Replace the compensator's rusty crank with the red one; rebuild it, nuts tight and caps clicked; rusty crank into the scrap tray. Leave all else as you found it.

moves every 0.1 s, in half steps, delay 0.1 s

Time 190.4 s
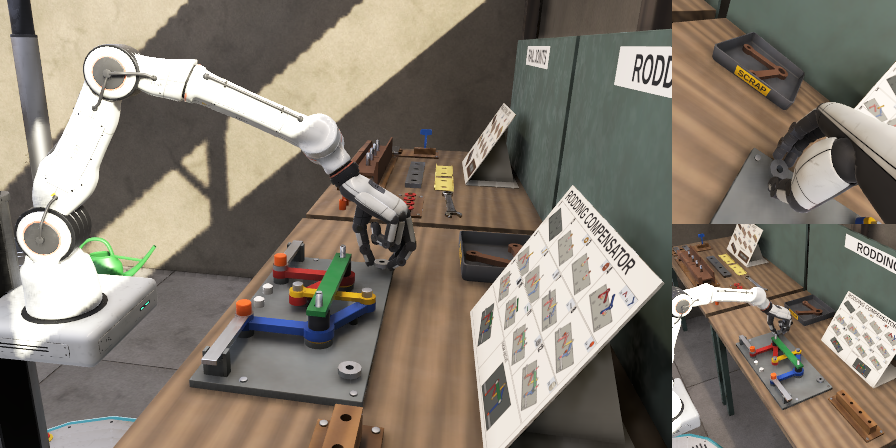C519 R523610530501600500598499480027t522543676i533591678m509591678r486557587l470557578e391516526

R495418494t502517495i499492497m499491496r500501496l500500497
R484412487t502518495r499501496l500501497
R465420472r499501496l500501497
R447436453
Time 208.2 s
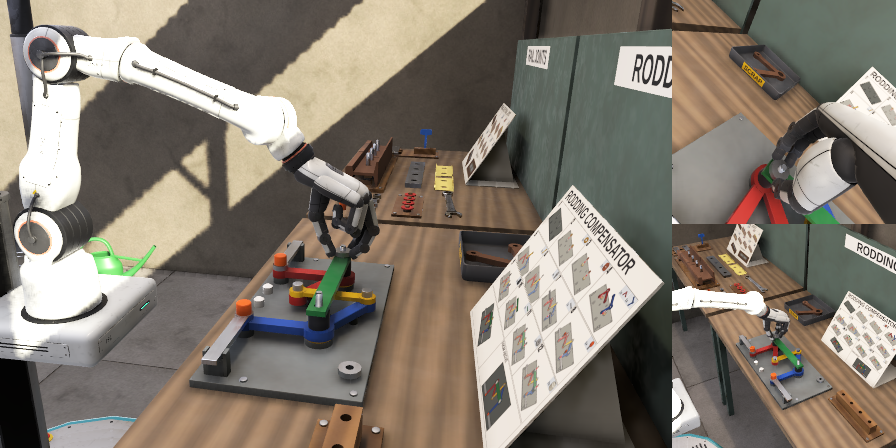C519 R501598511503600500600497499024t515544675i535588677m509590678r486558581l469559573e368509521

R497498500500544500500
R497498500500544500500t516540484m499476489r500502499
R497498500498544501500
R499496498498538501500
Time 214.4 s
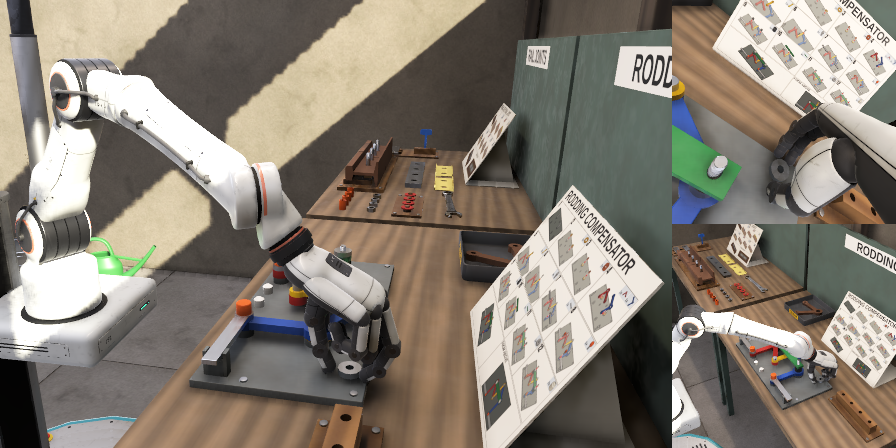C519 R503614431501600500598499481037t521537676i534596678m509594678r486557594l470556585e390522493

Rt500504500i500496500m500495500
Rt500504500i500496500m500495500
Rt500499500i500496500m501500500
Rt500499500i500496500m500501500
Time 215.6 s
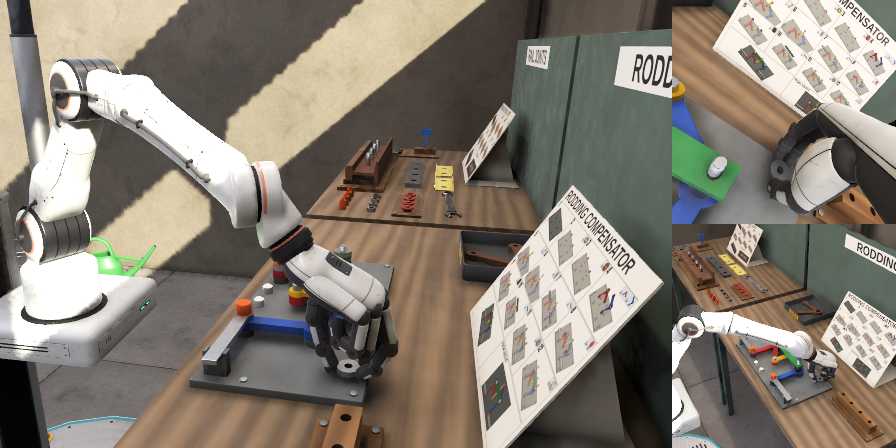C519 R503613431501600500598499481027t522541676i533589678m509590678r486557588l470556579e390522493

R498438501m500492497r500501496l500501497
R497424505t501516496i499493498r500501496l500501497
R493414511t501518495i499492498m500490496r499501496l500501497
R485418529r499501497l500501497
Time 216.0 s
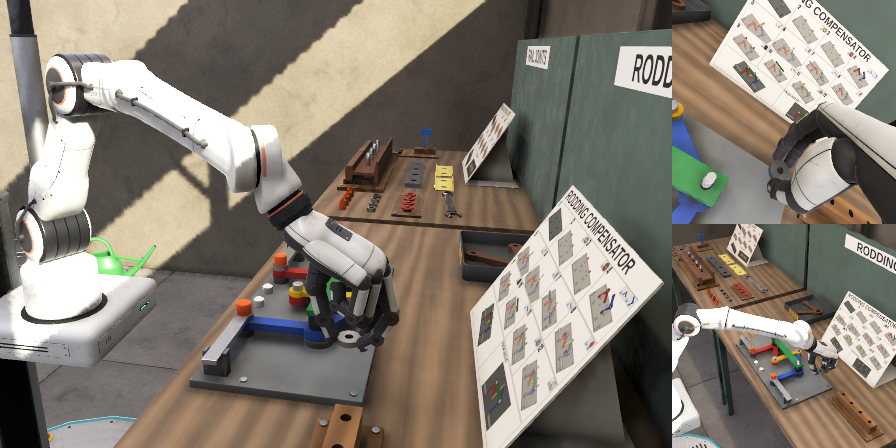C519 R502599432501600499598499481026t522542676i533589678m509589678r486558583l470558575e388520495

R475430550r499501497
R466454571r500502498l500501498
R458480583
R459504582
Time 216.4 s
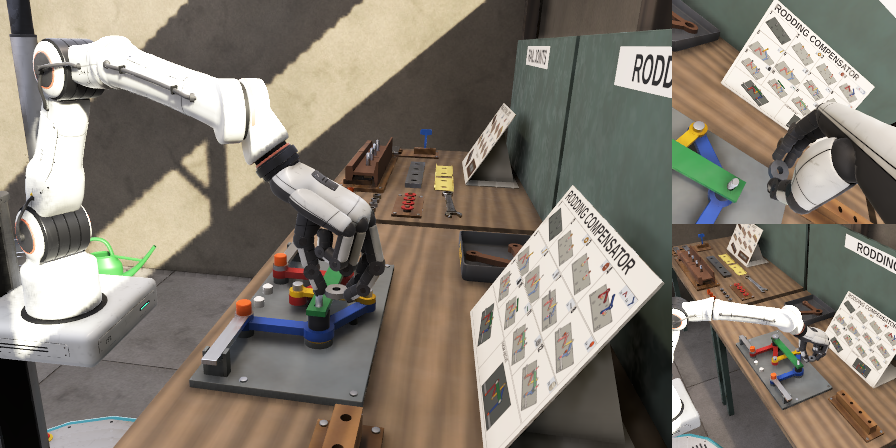C519 R495587446501600499598498480026t522542676i534588678m509589678r486560580l469559572e376512506

R466518565
R480520541
R490514516
R497506503
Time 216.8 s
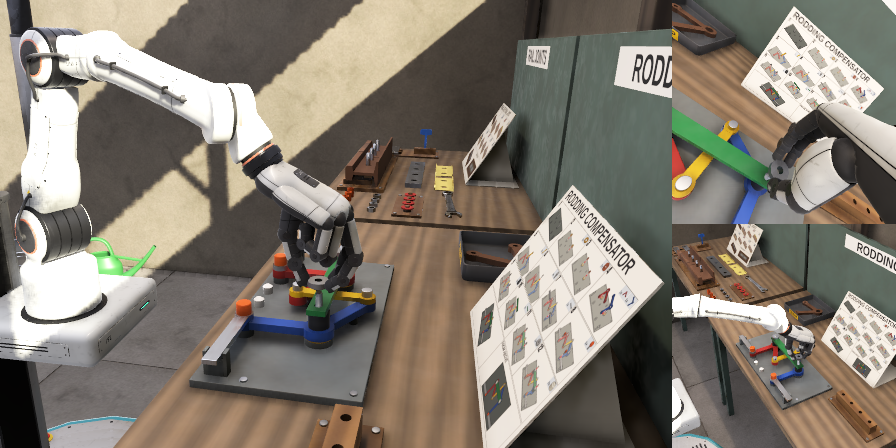C519 R490590456501600499598499480026t522542676i534588678m509589678r486560580l469559572e370510512

hold
hold
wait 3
R499498498
hold
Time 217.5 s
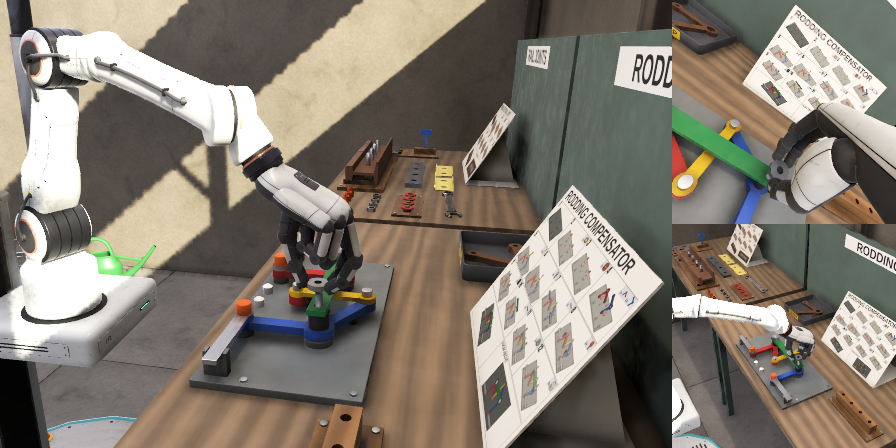C519 R490591456501600499598499481026t522542676i534588678m509589678r486560580l469559572e371510511

hold
R498498501
R501500502
R501504502
R498506501
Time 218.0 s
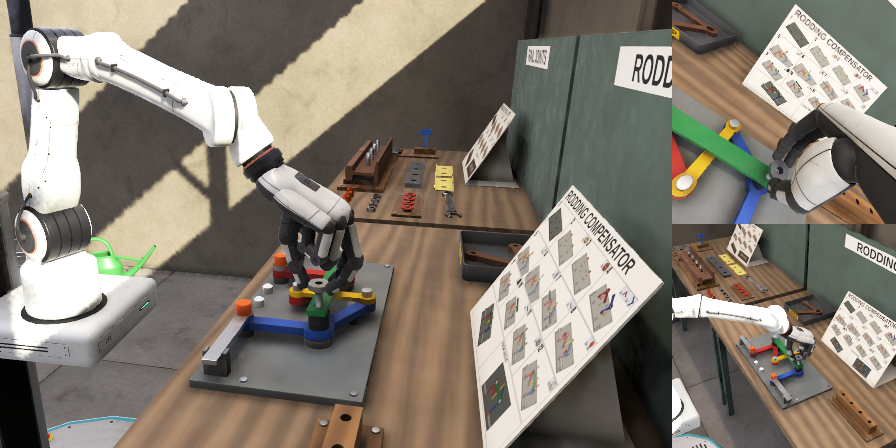C519 R491592456501600500598499481026t522542676i534588678m509589678r486560580l469559572e371510511

R497504500
hold
hold
hold
R498512501
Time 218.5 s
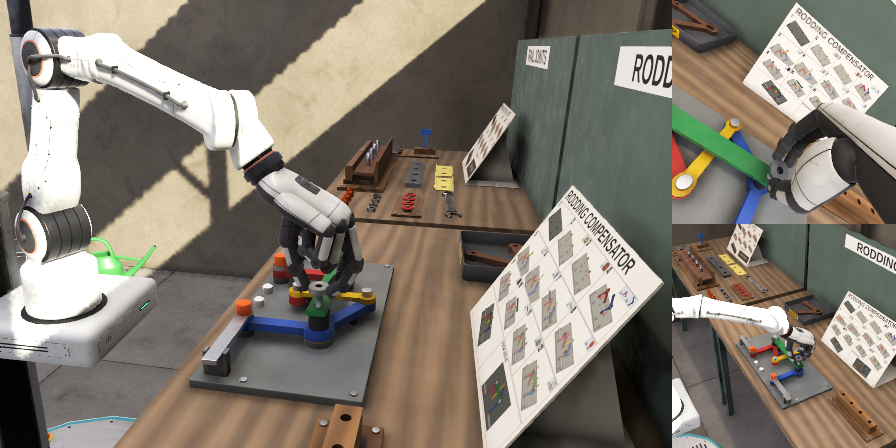C519 R491592455501600500598499481026t522542676i534588678m509589678r486560580l469559572e371510511

R498522501
R498518501
hold
hold
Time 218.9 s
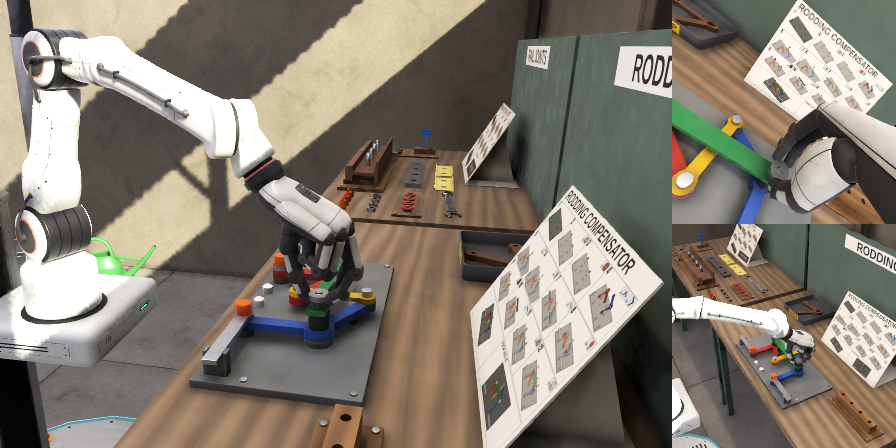C519 R491596455501600499598499481026t522542676i534588678m509589678r486560580l469559572e372510511

Rt500513496i499494498m499493497r499501500
Rt500504499i500498499m500497499r500501500
R497496500t500499500i500501500m500501500r500499500
R498496501t500499500i500501500r500499500
R506498498t500498500i500502500m500502500
R515500496t500498500i500502500m500502500
R519502494t500496500i500507500m500507500r500500502l500499502
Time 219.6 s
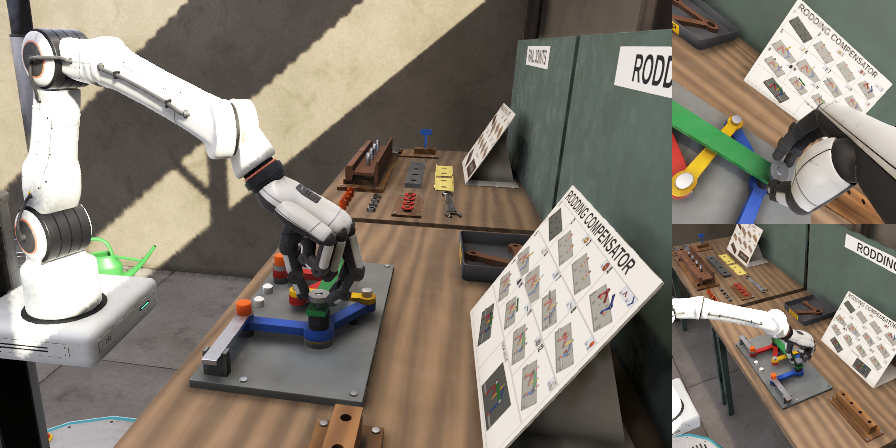C519 R492596455501600500598499481033t522536677i534590678m509591678r486559580l469559572e373511510

R521502497500498500500t500493499i500512500m500511500r500497504
R529502512t500493499i500512500m500512500r500498508l501497507
R536502527500498500500t500497499l501498505
R544500521499498498500t500503499m500503500r500500504l502497505
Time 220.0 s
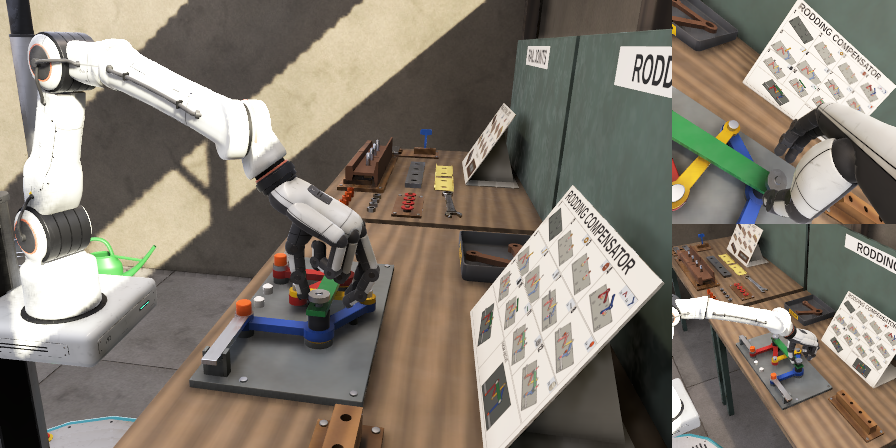C519 R496596456500600500598500481059t521522677i534601678m509602678r486557584l469558575e376512509

R548500498499498498500t500508499i500501500r500500503l501498504
R539498472499498498500t498511499r500500503
R521498453499496498500t495512499r500500503l500500503
R493498446t491508500r500500503
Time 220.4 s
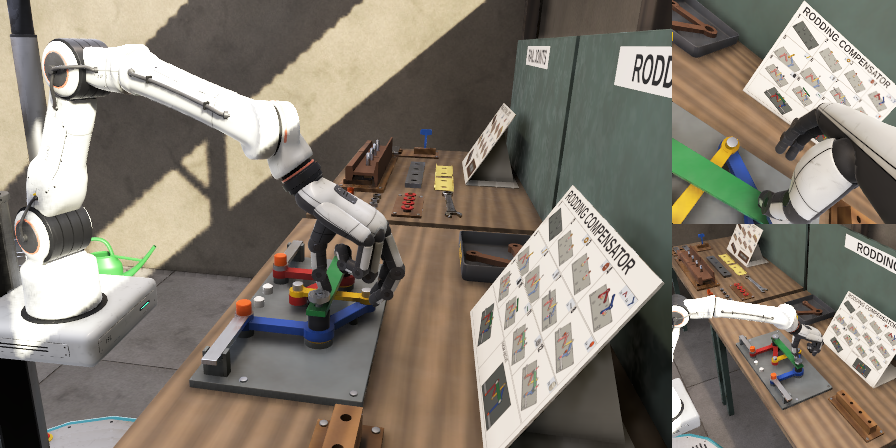C519 R506596456500600500598500482057t529527676i534605678m509605678r486557590l470554582e385516505

R468500453500496497500t490501500r500500503l500501502
R452500480500496497500t493496501
R449500504500496500500t497494501
R459500529t502494501
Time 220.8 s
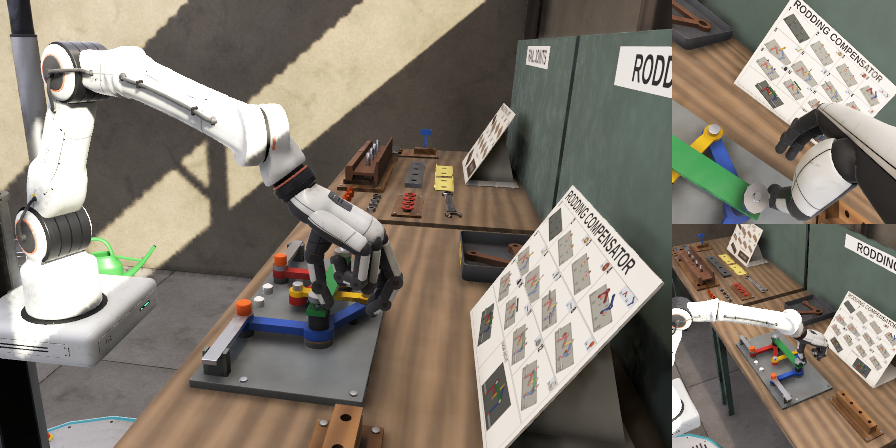C519 R501596448501600500599499485050t517533675i534605678m509605678r486557594l470555584e382515504

R478500545500498500500t504495501
R503500553500498500500t507496501
R526500546500498500500t509500501
R545500525501498502500t509505500
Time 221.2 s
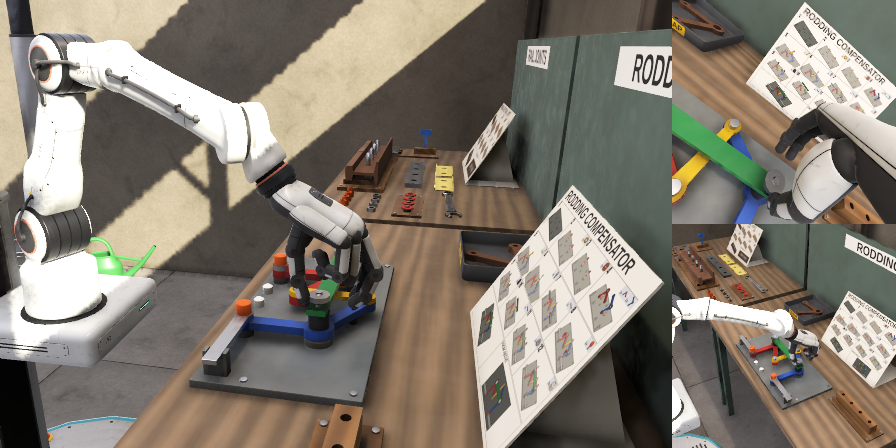C519 R497597457501600499599499487065t517519677i534605678m509605678r486557594l470555584e377512508

R551498498500498500500t505509499
R542498472500496500500t501511499
R521498453t497510499
R493500448t493506499
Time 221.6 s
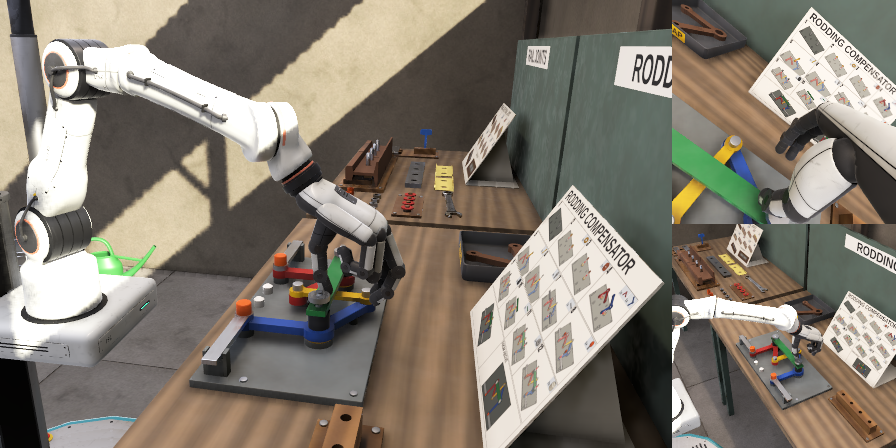C519 R506597458500600500599500489058t530526677i534605678m509605678r486557594l470555584e384515505

R471500456499496498500t491500500
R453500479t492495501
R447502503t494491501
R458500528500498500500t498489502
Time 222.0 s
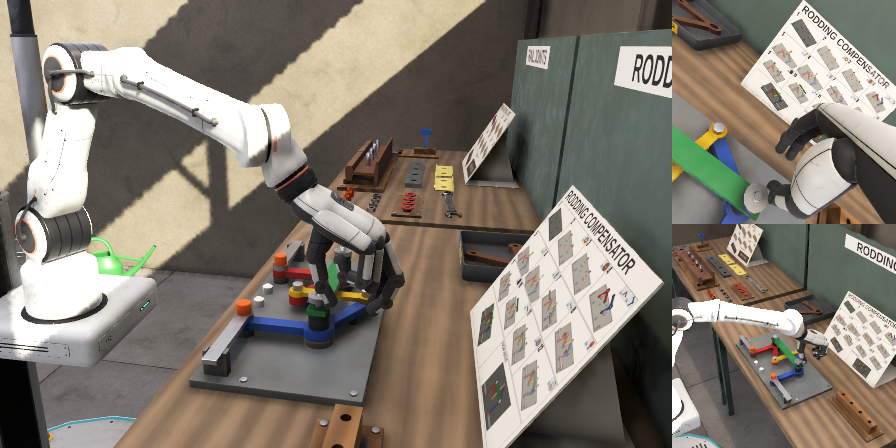C519 R502597449500600499600500490046t520537675i534605678m509605678r486557594l470555584e383515503

R476500546500496500500t502489501
R503500553t505492501
R526498546501498502500t508498501
R543498526t508504501
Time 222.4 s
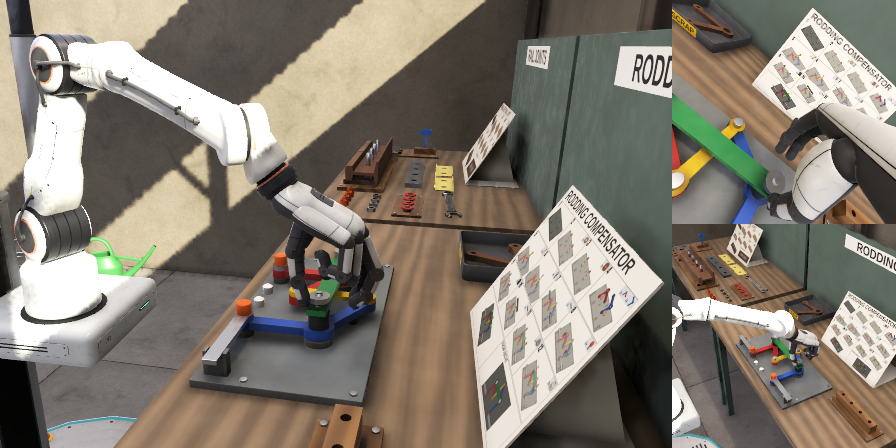C519 R497597457501600499600499493066t516518677i534605678m509605678r486557594l470555584e378513508

R550500500500498500500t506509500
R540500473t501513499
R524500454499496498500t497513499
R494500447t491509499
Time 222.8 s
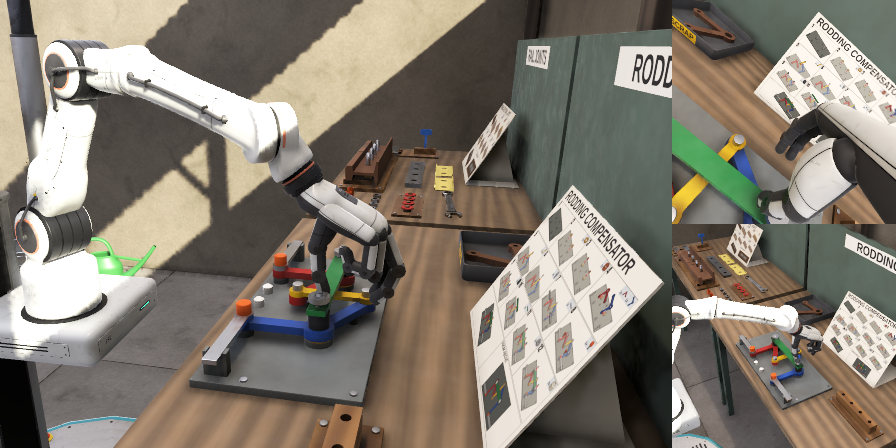C519 R505597458500600500600500494061t530523677i534605678m509605678r486557594l470555584e384515505

R470500455500496497500t489502500
R452500478502496499500t491496500
R447502503500496500500t495491501
R459500529t499489501
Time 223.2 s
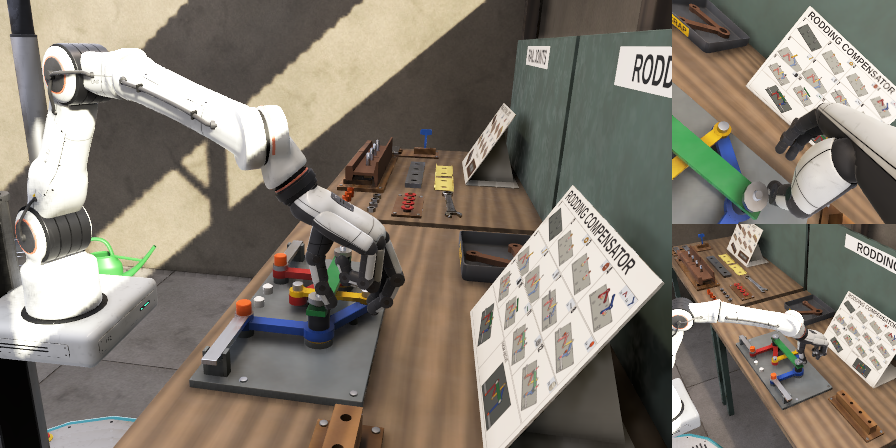C519 R502597450500600500600500496046t519537675i534605678m509605678r486557594l470555584e383516502

R476498546500498500500t502490501
R503496553501498502500t506493501
R523496546501498502500t508499501
R522496529t509504501
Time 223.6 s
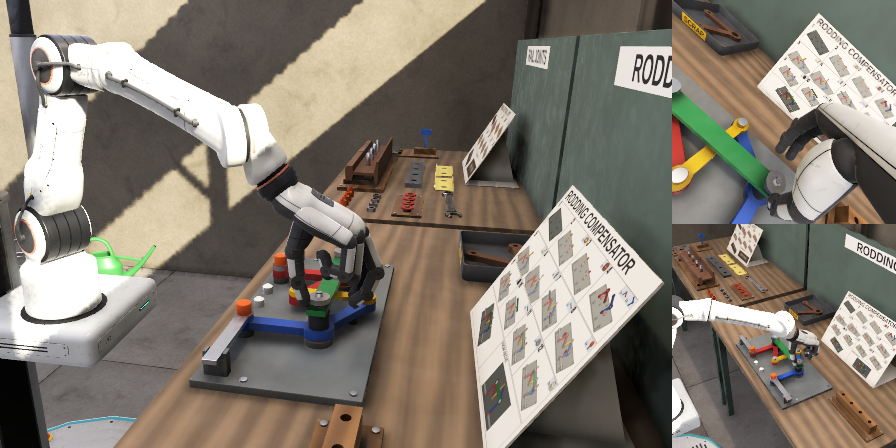C519 R496597457501600499600499498064t514520676i534605678m509605678r486557594l470555584e378513507

R509498511t506509500
R501498502t503510500
Rt500509499
R504498499t498507499
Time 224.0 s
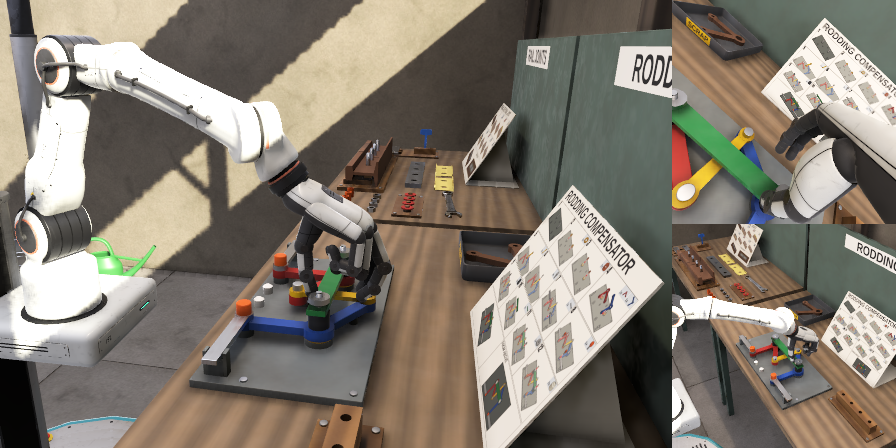C519 R499597461500600500600500498061t525523677i534605678m509605678r486557594l470555584e379513507

R522500495500498500500t497505499
R538502489t496503499
R536502472499498498500t495503499
R519500455499496498500t493501500
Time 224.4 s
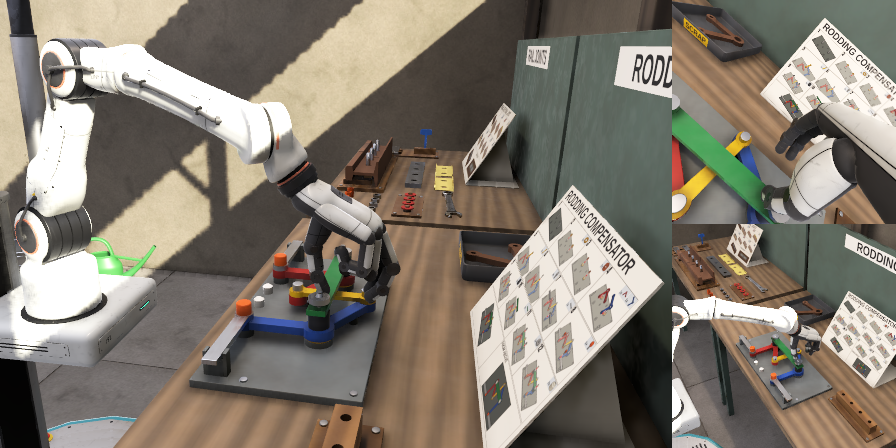C519 R504597460500600500600500499055t526529676i534605678m509605678r486557594l470555584e383515505

R493500448
R469500458t493495501
R453500479499498498500t497494501
R449498504t499492501
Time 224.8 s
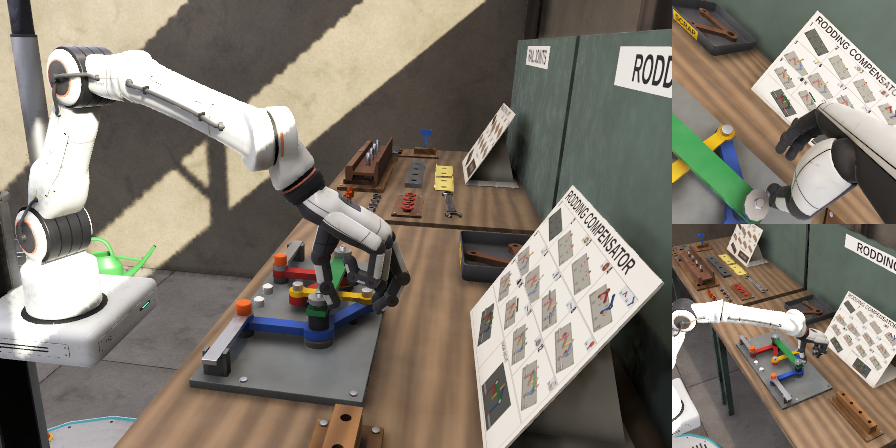C519 R504597451500600500600500501050t519534676i534605678m509605678r486557594l470555584e386517501

R459496529500498500500t501494500
R478496548t504495500
R504496551501498502500t506497500
R526494546t508501500
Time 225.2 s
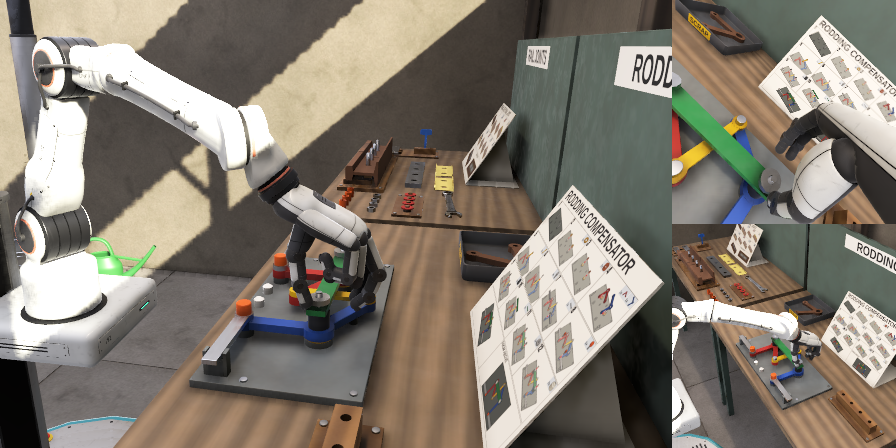C519 R496597456501600499600499502063t515521676i534605678m509605678r486557594l470555584e378513506

R544498523500498500500t507507500
R550500500500496500500t504511500
R540502473t500513500
R524502454t495511499
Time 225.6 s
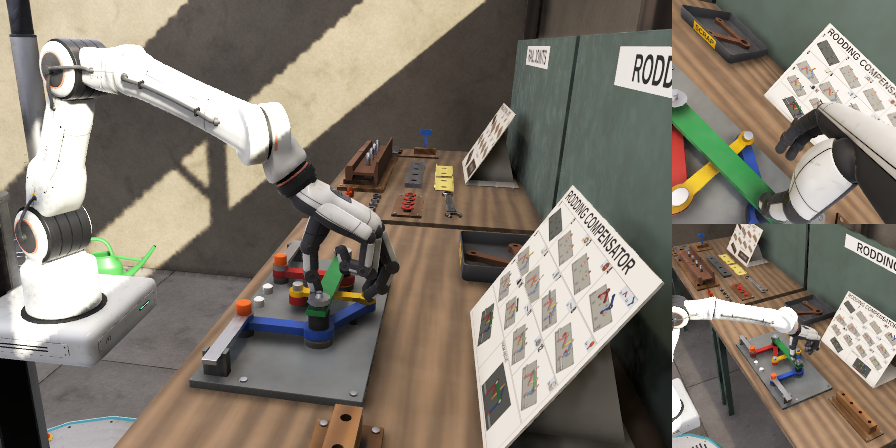C519 R505597460500600500600500504061t529523677i534605678m509605678r486557594l470555584e385516504

R494502447499496498500t491505499
R470500455t491500500
R453498479t493495501
R449498504500498500500t496491501
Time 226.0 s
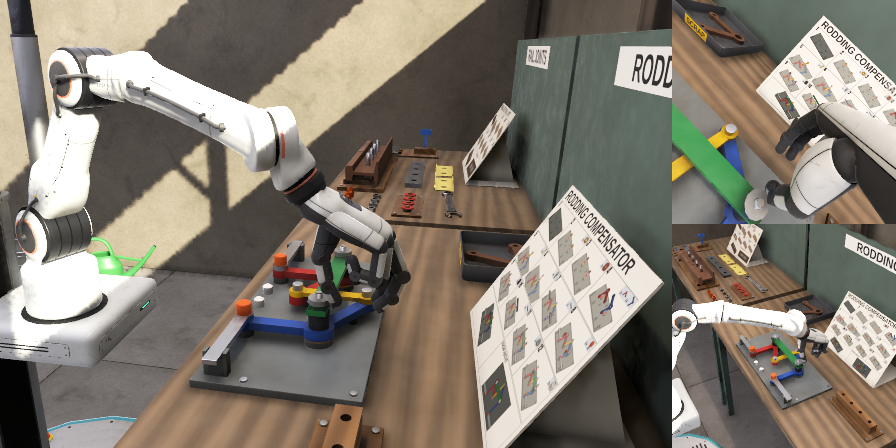C519 R503598451500600500600500506047t520537675i534605678m509605678r486557594l470555584e385517501

R458496531500496500500t500490501
R476496546t503490501
R503496553t508492502
R526498546501498502500t509499501
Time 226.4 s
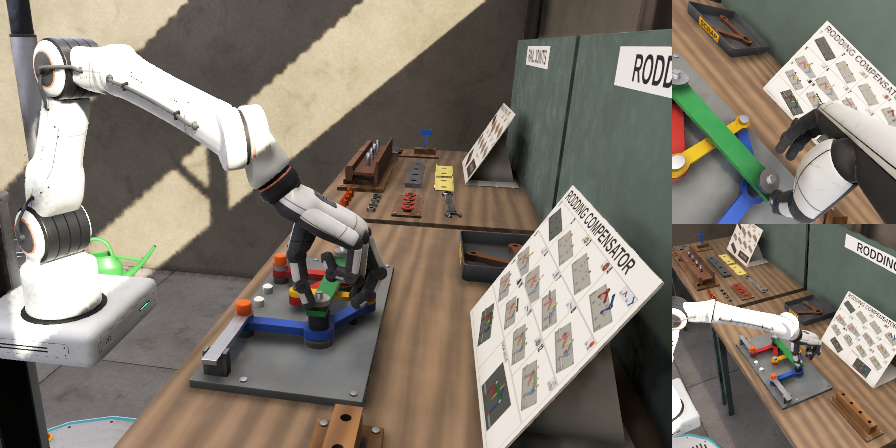C519 R496597456501600499600499508062t513522676i534605678m509605678r486557594l470555584e379513506

R543500526t511506501
R551502501t506511500
R543504474499498498500t501515499
R524504454t495516499
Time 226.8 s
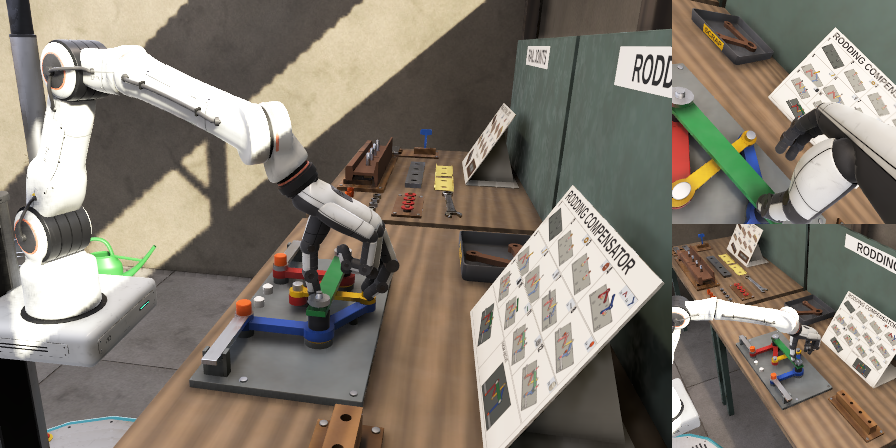C519 R503597461499600500600501508069t529515678i534605678m509605678r486557594l470555584e384516504

R494502447500496497500t491509499
R474500454t491501500
R477496467t492495500
R489492478t495491501
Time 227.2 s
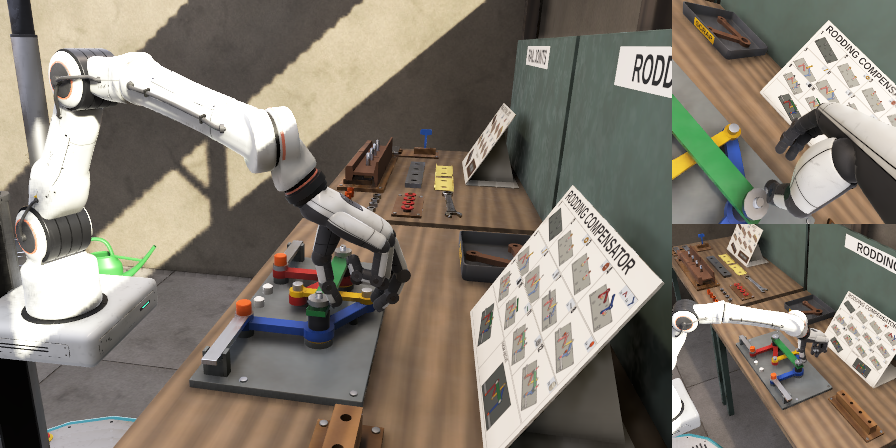C519 R505598452500600500599500510046t523538675i534605678m509605678r486557594l470555584e387518500

R481494484t499495500
R464498491t502497501
R456496506t502498500
R456498522
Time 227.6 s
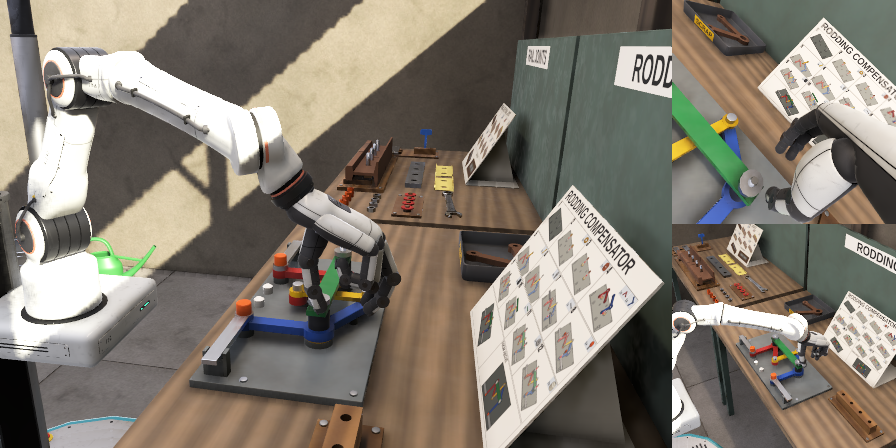C519 R500597448501600500599499510055t520529676i534605678m509605678r486557594l470555584e385517499

R459502535499500498500
R464504538499500496500
R478502527
R491500511502498499500
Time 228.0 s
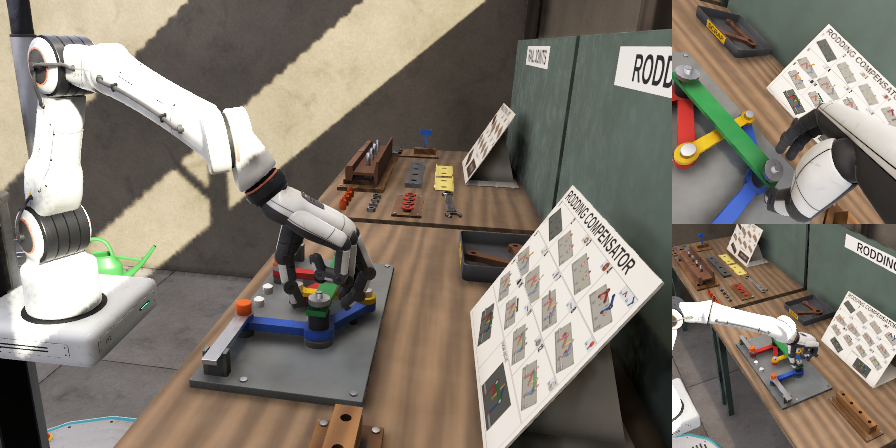C519 R491598455503600499599497510056t521528676i534605678m509605678r486557594l470555584e375512506

hold
hold
R504498499
R511496501500500503500
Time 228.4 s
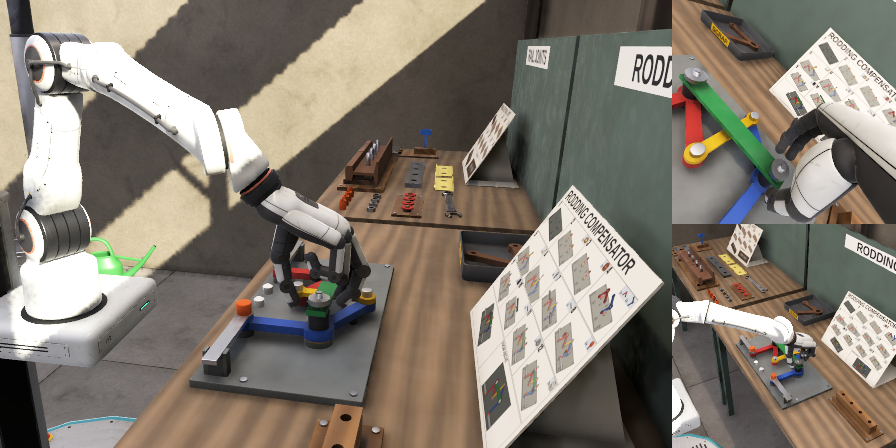C519 R490598455504600500599496511056t521528676i534605678m509605678r486557594l470555584e375512506

R515496503
R517496501500500503500
R514496501500500503500
R514498504
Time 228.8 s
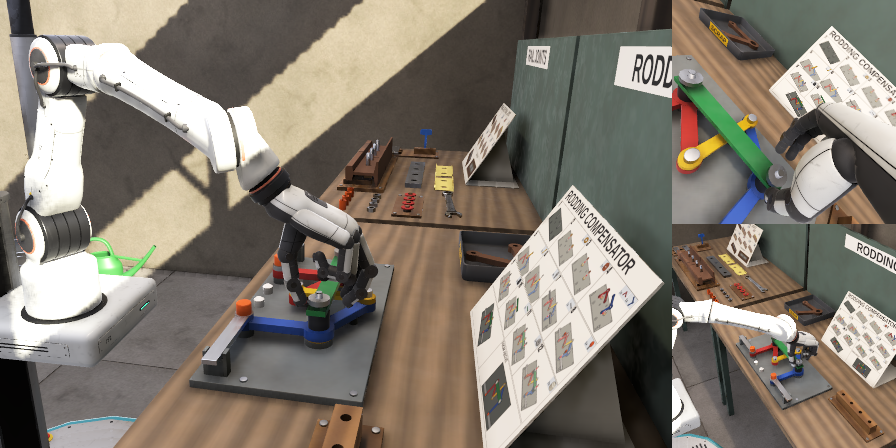C519 R494597455501600500599499511057t521527676i534605678m509605678r486557594l470555584e379514504

R517496523t501501500
R522496539t501504500
R537496534500500500500t504509500
R549498514t502512500
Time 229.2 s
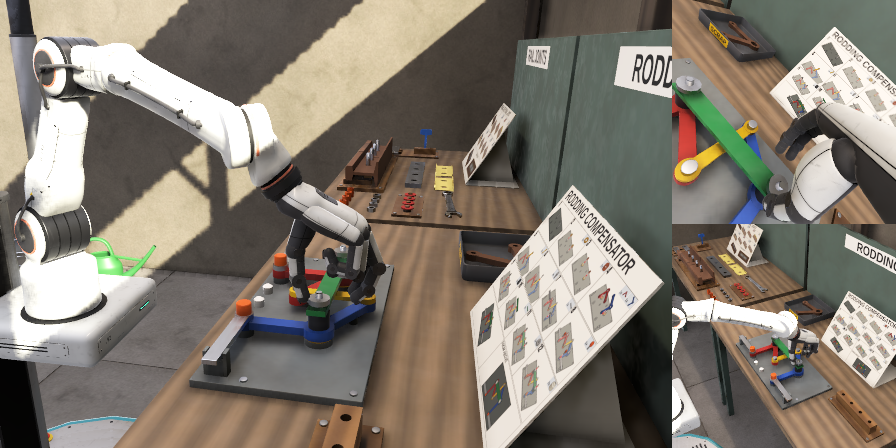C519 R497597459500600500599500511065t520519677i534605678m509605678r486557594l470555584e380514505

R548502488t501518499
R540504466t498525499
R513506447t491518498
R484502448t490508498
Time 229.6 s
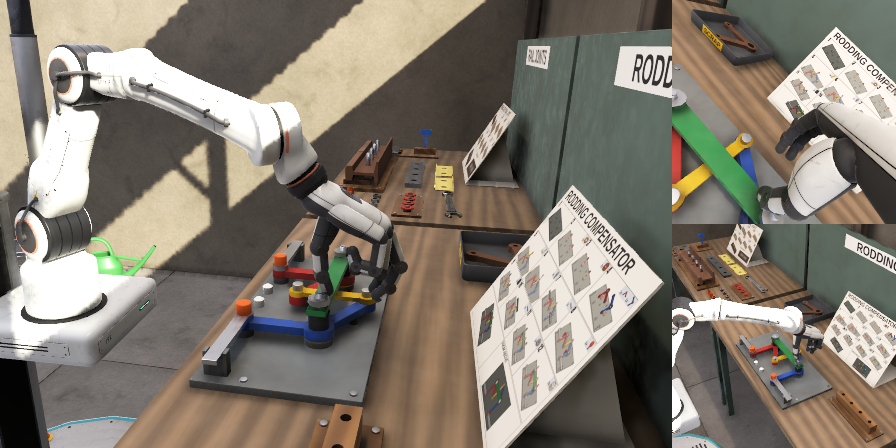C519 R506597459499600500599501510053t530531677i534605678m509605678r486557594l470555584e387517502

R462498467t497496500
R450496490t500491501
R453496516t502489502
R460498534t504491501
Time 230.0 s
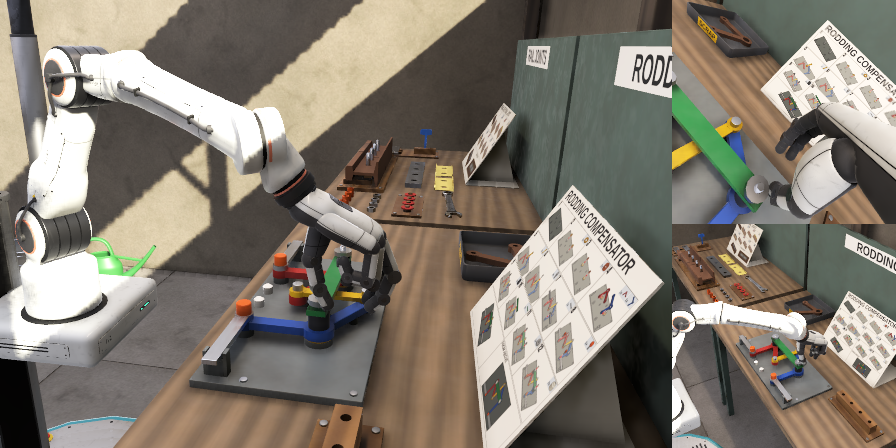C519 R499597451501600500599499511050t517534676i534605678m509605678r486557594l470555584e382516502

R461500531502502499500t508491501
R458500515500502494500t508497500
R470500502t502500500
Rt499503500
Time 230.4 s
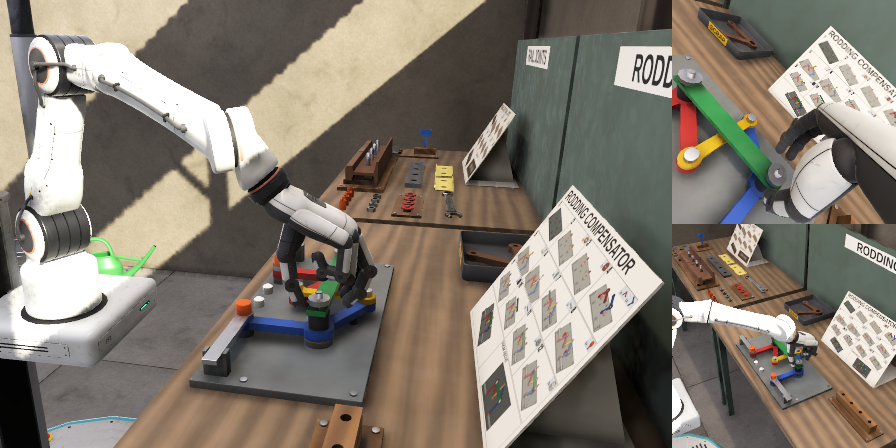C519 R491598455504600499599496510059t523524677i534605678m509605678r486557594l470555584e375512506

hold
hold
Rt499503500i500498500m500497500
Rt499505500i500496500m500495500
